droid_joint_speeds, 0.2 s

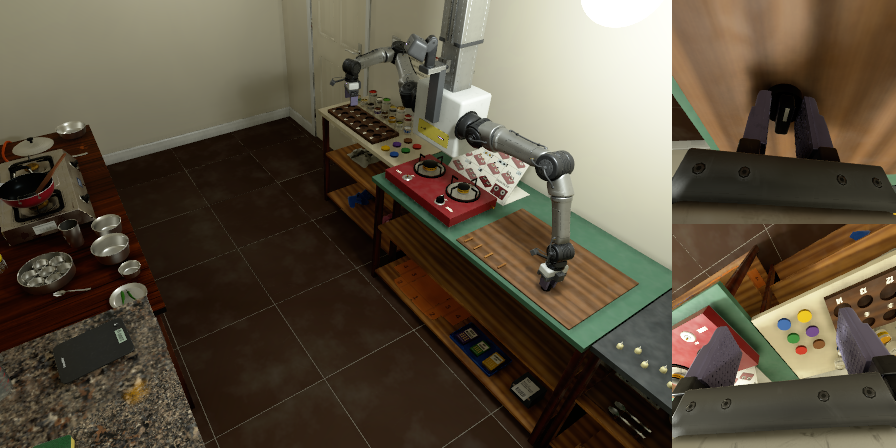R joints 69 124 -63 132 104 -88 28, 199 -530 1138, 0 0 -100, -29 -96 0, 94. L joints -11 101 -73 78 -14 24 3, 91 761 815, -1 0 -100, -98 22 1, 26. Torso joints 374. Base. Camera 1467 1417 2165, -40 -67 -63, -85 52 -1

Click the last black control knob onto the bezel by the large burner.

[0.00, 0.00, 0.00, 0.00, 0.00, 0.00, 0.00, 0.00, 0.00, -0.01, 0.00, 0.00, -0.01, 0.00, 0.00, 1.00, 0.000, 0.000, 0.000, 0.00]
